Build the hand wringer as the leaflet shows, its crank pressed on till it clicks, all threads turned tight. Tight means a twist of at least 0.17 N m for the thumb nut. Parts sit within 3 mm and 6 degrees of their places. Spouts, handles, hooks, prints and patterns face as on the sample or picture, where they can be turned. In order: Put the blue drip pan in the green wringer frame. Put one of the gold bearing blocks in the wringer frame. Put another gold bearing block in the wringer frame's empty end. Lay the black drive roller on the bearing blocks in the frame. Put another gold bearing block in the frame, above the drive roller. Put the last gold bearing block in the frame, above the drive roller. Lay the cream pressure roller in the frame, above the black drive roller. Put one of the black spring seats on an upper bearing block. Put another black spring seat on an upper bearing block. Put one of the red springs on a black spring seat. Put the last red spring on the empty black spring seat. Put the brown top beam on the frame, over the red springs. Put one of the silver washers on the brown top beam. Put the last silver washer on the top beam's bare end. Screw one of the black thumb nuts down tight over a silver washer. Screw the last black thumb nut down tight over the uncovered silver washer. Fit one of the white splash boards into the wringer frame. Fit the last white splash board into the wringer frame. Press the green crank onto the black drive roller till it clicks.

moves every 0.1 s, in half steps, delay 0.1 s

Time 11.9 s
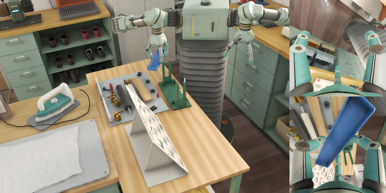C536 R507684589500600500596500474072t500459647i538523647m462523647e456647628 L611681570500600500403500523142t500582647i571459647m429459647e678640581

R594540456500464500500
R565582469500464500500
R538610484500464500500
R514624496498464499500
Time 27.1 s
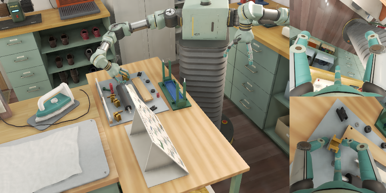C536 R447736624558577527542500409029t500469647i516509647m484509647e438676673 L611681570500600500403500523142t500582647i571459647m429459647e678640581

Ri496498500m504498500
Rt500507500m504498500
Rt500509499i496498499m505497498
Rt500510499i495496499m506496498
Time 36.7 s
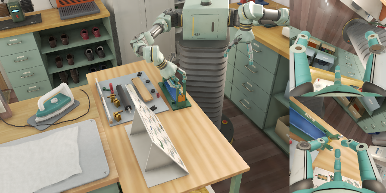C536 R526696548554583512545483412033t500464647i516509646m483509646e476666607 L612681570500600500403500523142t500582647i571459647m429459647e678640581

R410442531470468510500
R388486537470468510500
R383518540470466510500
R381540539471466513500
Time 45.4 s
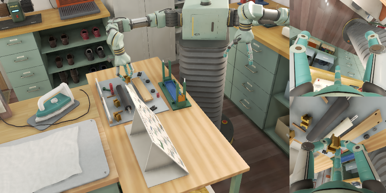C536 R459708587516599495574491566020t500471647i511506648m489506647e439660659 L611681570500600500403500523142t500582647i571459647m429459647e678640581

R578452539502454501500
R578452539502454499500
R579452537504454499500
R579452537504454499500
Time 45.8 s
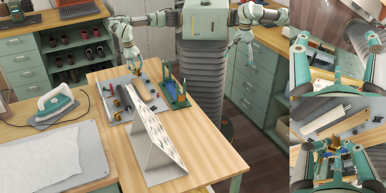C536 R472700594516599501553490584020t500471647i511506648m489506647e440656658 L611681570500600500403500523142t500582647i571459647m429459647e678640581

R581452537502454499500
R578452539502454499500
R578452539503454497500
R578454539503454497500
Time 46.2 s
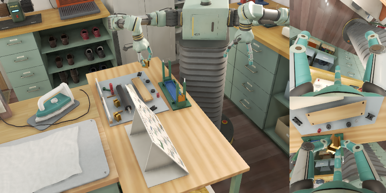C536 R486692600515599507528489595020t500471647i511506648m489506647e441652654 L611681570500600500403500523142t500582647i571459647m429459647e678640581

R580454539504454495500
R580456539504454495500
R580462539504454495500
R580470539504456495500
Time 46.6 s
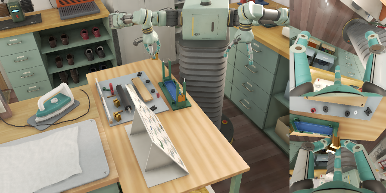C536 R500685607515598514500486599020t500471647i511506648m489506647e444648648 L611681570500600500403500523142t500582647i571459647m429459647e678640581

R571486535502460494500
R558502529502466494500
R538516521502474494500
R521520514502482494500
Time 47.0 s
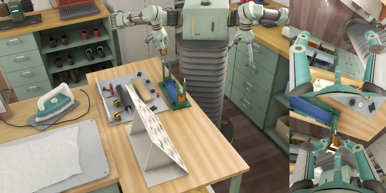C536 R510685612514597518478485596020t500471647i511506648m489506647e447647641 L611681570500600500403500523142t500582647i571459647m429459647e678640581

R509518507501490496500
R503510503501494498500
R501504502
hold
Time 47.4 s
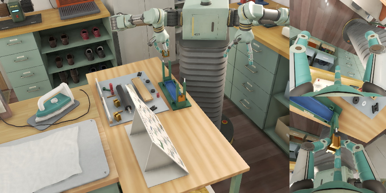C536 R511687613515597519473485595020t500471647i511506648m489506647e448649641 L611681570500600500403500523142t500582647i571459647m429459647e678640581

R501498502
R501498502
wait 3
R501506502496502499500
R503514505492502498500
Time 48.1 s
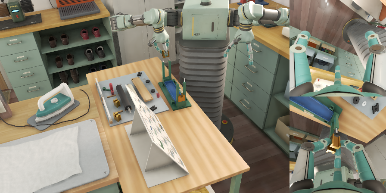C536 R511688613515597519473486595020t500471647i511506648m489506647e447649641 L611681570500600500403500523142t500582647i571459647m429459647e678640581

R503522505
R501524504496502501500
R501526502
R501530502
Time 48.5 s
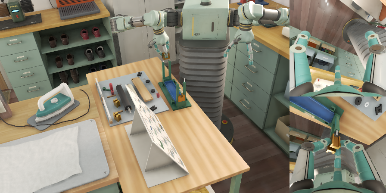C536 R511692613515598516474489596020t500471647i511506648m489506647e446652642 L611681570500600500403500523142t500582647i571459647m429459647e678640581

R501538502
R501548502501500498500
R499554502500500492500
R499556502502500484500
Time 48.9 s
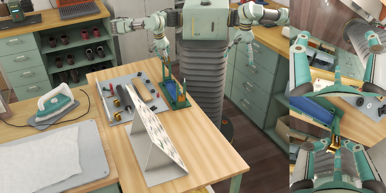C536 R512701613517597516474488596020t500471647i511506648m489506647e445657643 L611681570500600500403500523142t500582647i571459647m429459647e678640581

R496556501505500474500
R496554501508500465500
R494554500510500457500
R494554500511500455500
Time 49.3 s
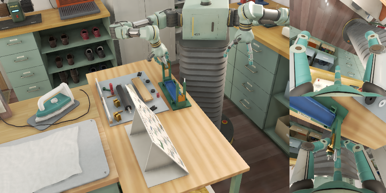C536 R511711613534592520472489595020t500471647i511505647m490506647e442667650 L611681570500600500403500523142t500582647i571459647m429459647e678640581

R496556501511500455500
R496556501510500457500
R498554501507500467500
R499548502504500480500
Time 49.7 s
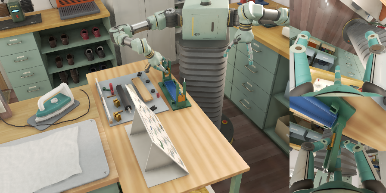C536 R510720613556578526469491595017t500471647i510506647m492504646e440675658 L611681570500600500403500523142t500582647i571459647m429459647e678640581

R501536502502500492500
R503520503
R503508503
hold
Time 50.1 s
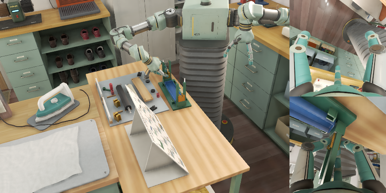C536 R511725613559576527469491595017t500471647i510505647m492504646e441677658 L611681570500600500403500523142t500582647i571459647m429459647e678640581

hold
Rt500491500i504502500m496502500
Rt500492499m496503500
hold
R502498501t500493500i504503500m496503500
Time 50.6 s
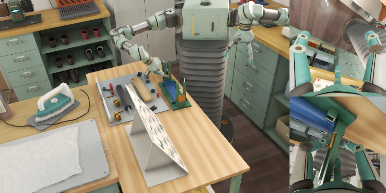C536 R511726613559576527469491595026t500464647i512507646m489506646e441678658 L611681570500600500403500523142t500582647i571459647m429459647e678640581

Rt500497500i503502500m496503500
Rt500499500i502501500
Rt500502500m498501501
Rt500502500
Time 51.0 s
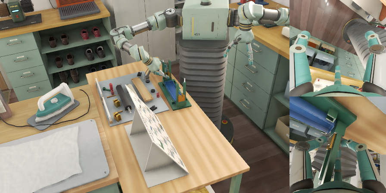C536 R511726613559576527469491595033t500462647i515508647m485509647e441678658 L611681570500600500403500523142t500582647i571459647m429459647e678640581

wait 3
R501478502t500502500i516510500m484509500
R501458502t500496500i521513500m479512500
R501432502503506505500i519511500m481511500
R501418502507514512500
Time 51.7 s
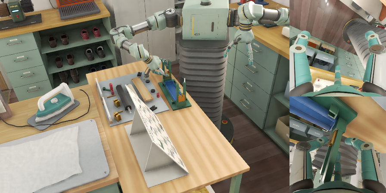C536 R511720613559576527470490595061t500460647i532519647m468518647e440676658 L611681570500600500403500523142t500582647i571459647m429459647e678640581

R500404500511524520500
R493400496514530525500
R480402488515534527500
R464412479515536529500
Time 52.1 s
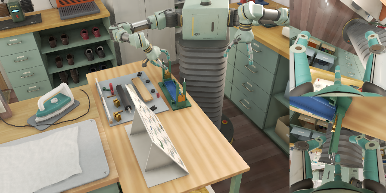C536 R509704612552582523487480597068t500458647i536521647m464521647e440668656 L611681570500600500403500523142t500582647i571459647m429459647e678640581

R445432468513536529500
R431456458511538528500
R420482452511538526500
R418500452509538526500
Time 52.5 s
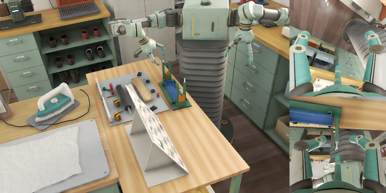C536 R498695605543589519513473595068t500458647i536521647m464521647e441661654 L611681570500600500403500523142t500582647i571459647m429459647e678640581

R416512451509538526500
R418518452507540527500
R418520452507540527500
R418520452505542526500
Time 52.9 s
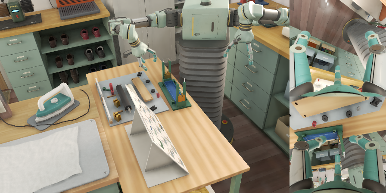C536 R482698596533593515540472587068t500458647i537521647m464521647e441658653 L611681570500600500403500523142t500582647i571459647m429459647e678640581

R418520452504540524500
R418520452502542523500
R420522452502542523500
R420526452499542525500
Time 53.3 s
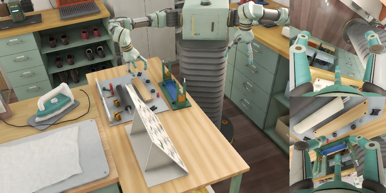C536 R467702587523597510564477574068t500458647i537521647m464521647e442658650 L611681570500600500403500523142t500582647i571459647m429459647e678640581

R424534454499542525500
R427542457498542522500
R436556461496544522500
R445566468494542521500
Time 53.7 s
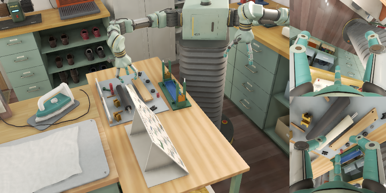C536 R454710578512599505583488555068t500458647i537521647m464521647e444660646 L611681570500600500403500523142t500582647i571459647m429459647e678640581

R462568479495538519500
R477562487496532515500
R491548495495524511500
R499536498496516507500
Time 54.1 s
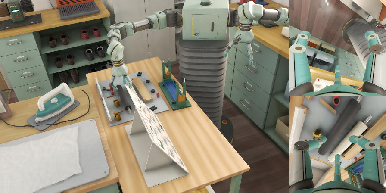C536 R448722575502600501593497537068t500458647i537521647m464521647e444666645 L611681570500600500403500523142t500582647i571459647m429459647e678640581

R502522501496510505500
R501512502499506504500
R501504502499504502500
R501500502
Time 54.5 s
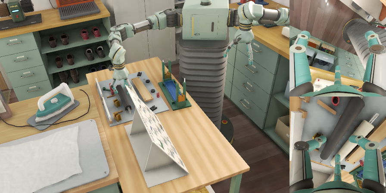C536 R448725575500600500595500532068t500458647i537521647m464521647e444668646 L611681570500600500403500523142t500582647i571459647m429459647e678640581

hold
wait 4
R501512502
R502526501
R502544501
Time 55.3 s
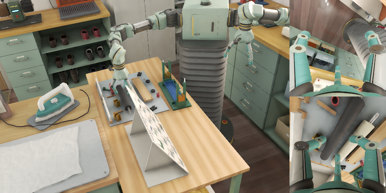C536 R448726575500600500595500532068t500458647i537521647m464521647e444669646 L611681570500600500403500523142t500582647i571459647m429459647e678640581

R504548501
R503546503
R503536503
R501524502
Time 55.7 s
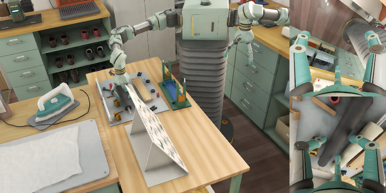C536 R448735575500600500595500532068t500458647i537521647m464521647e444673646 L611681570500600500403500523142t500582647i571459647m429459647e678640581

R501516502
hold
hold
hold
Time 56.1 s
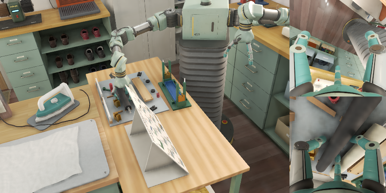C536 R448738575500600500595500532068t500458647i537521647m464521647e445674646 L611681570500600500403500523142t500582647i571459647m429459647e678640581

hold
Rt500511500i493496500m507496500
hold
Rt500511500i493496500m507496500
Rt500508500i493496500m507496500
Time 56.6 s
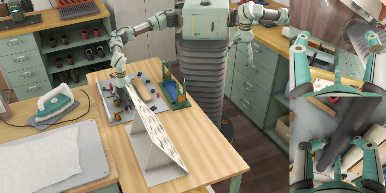C536 R448738575500600500595500532053t500468647i531518647m469518647e445674646 L611681570500600500403500523142t500582647i571459647m429459647e678640581

Rt500511499i493496500m507496500
Rt500512498i493495499m508495499
Rt500515496i492494498m508494498
Rt500517494i492492498m509492497
Rt500518493i492491497m509491497
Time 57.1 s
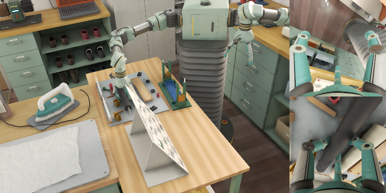C536 R447738575500600500595500532047t500471648i527517648m473517648e445674646 L611681570500600500403500523142t500582647i571459647m429459647e678640581

Rt500518493i492490497m508489497
Ri493488496m507488496
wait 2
R504486501
R504472501
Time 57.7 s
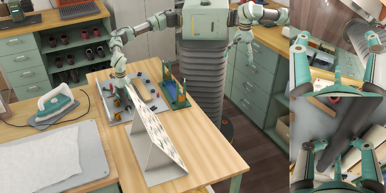C536 R448738575500600500595500532046t500471648i527516647m473516647e444674646 L611681570500600500403500523142t500582647i571459647m429459647e678640581

R506452502500496500500
R506436502500488500500
R514434502500474500500
R522442504500464500500
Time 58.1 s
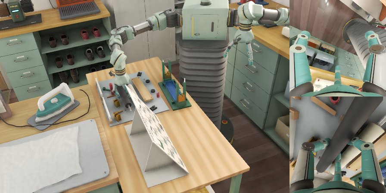C536 R448731575500600500594500535046t500471648i527516647m473517647e444670646 L611681570500600500403500523142t500582647i571459647m429459647e678640581

R532454505499456502500
R536460504499454502500
R538464505500452500500
R539464503500452500500
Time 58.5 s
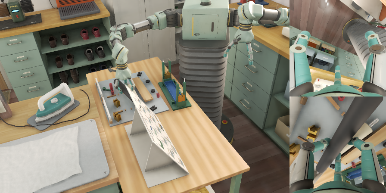C536 R453724575500600500581500558046t500471648i527516647m473517647e444666646 L611681570500600500403500523142t500582647i571459647m429459647e678640581

R540466505500452500500
R543468504498452499500
R542468506500452500500
R542470506500452500500
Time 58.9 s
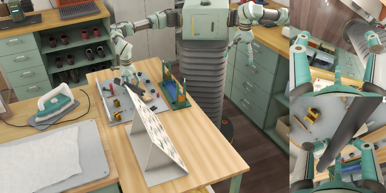C536 R460719575500600500561500579046t500471648i527516647m473517647e444663645 L611681570500600500403500523142t500582647i571459647m429459647e678640581

R542470506500454500500
R543470504500454500500
R543470504500454500500
R544470506500452500500
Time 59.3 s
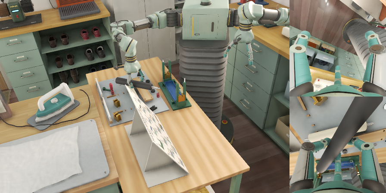C536 R467715576500600500536500593046t500471648i527516647m473516647e445660643 L611681570500600500403500523142t500582647i571459647m429459647e678640581

R542470506500452500500
R542470506500452500500
R543470504500454500500
R544472506500454500500
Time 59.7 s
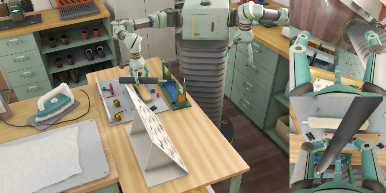C536 R474710577500600500508500600046t500471648i527516647m473516647e446656641 L611681570500600500403500523142t500582647i571459647m429459647e678640581

R542472506501454498500
R542472506501452498500
R543470504498452499500
R545470504498452499500
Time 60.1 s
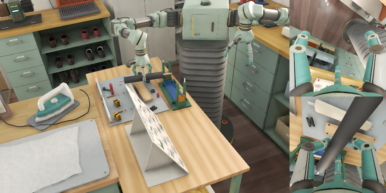C536 R481706577500600500480500598046t500471648i527516647m473516647e448653639 L611681570500600500403500523142t500582647i571459647m429459647e678640581

R542470506500454500500
R542470506500454500500
R542472506500454500500
R542472506500452500500
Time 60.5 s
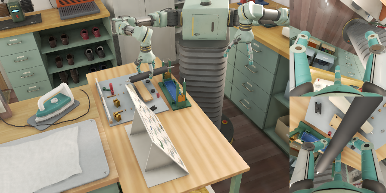C536 R488702578500600500453500588046t500471648i527516647m473516647e450650636 L611681570500600500403500523142t500582647i571459647m429459647e678640581

R542472506500452500500
R542472506500452500500
R542470506498454499500
R543472504500454500500
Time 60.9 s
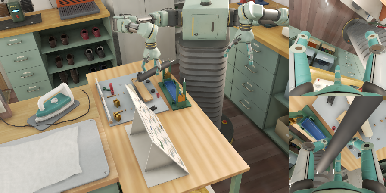C536 R495698578500600500430500571046t500471648i527516647m473516647e452646633 L611681570500600500403500523142t500582647i571459647m429459647e678640581

R542470506500454500500
R542472506500452500500
R542472506501452498500
R544474506501452498500
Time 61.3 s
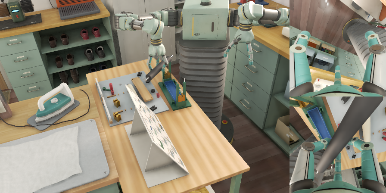C536 R502694579500600500412500548046t500471648i527516647m473516647e456642630 L611681570500600500403500523142t500582647i571459647m429459647e678640581

R545474504500452500500
R544476506498452499500
R545478504498454499500
R546482507500454500500
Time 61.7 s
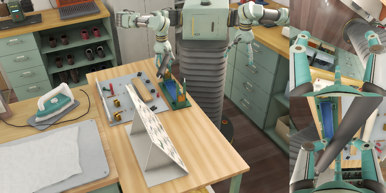C536 R510690579500600500402500521046t500471648i527516647m473516647e459639627 L611681570500600500403500523142t500582647i571459647m429459647e678640581

R546492507500454500500
R544500506500454500500
R534510503501458498500
R524514505501466498500
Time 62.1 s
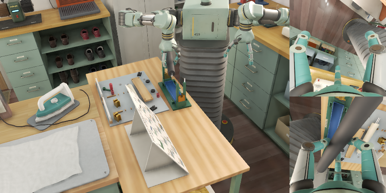C536 R517690580500600500400500493046t500471648i527516647m473516647e463637623 L611681570500600500403500523142t500582647i571459647m429459647e678640581

R513516504501474498500
R505512504500482500500
R501506504500490500500
hold
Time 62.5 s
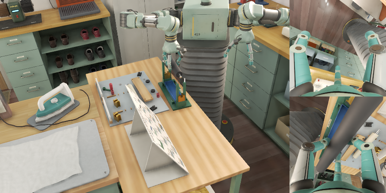C536 R520693580500600501403500478046t500471648i527516647m473516647e464638622 L611681570500600500403500523142t500582647i571459647m429459647e678640581

hold
R501494502
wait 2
R499496502500498500500
hold
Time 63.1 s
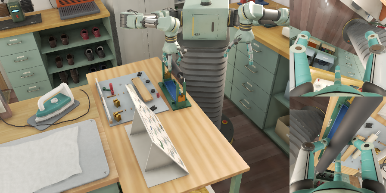C536 R520693580500600501403500477046t500471648i527516647m473516647e464638622 L611681570500600500403500523142t500582647i571459647m429459647e678640581

R499498502500496500500
hold
hold
R501496504
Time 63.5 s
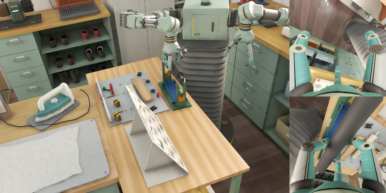C536 R520694580500600501403500475046t500471648i527516647m473516647e464639622 L611681570500600500403500523142t500582647i571459647m429459647e678640581

hold
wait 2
R499500504498500499500
R499506504498502501500
R499512504
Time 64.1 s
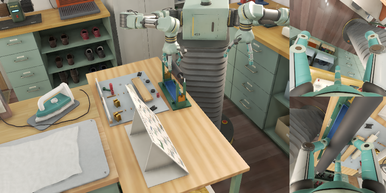C536 R520694580500600500403500475046t500471648i527516647m473516647e463639622 L611681570500600500403500523142t500582647i571459647m429459647e678640581

R501516504
R501526502
R501538502
R499552502
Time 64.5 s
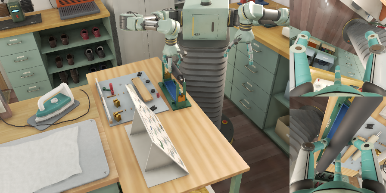C536 R520699580499600500403499476046t500471648i527516647m473516647e463642621 L611681570500600500403500523142t500582647i571459647m429459647e678640581

R499564504
R499570504
R501572504
R501572502
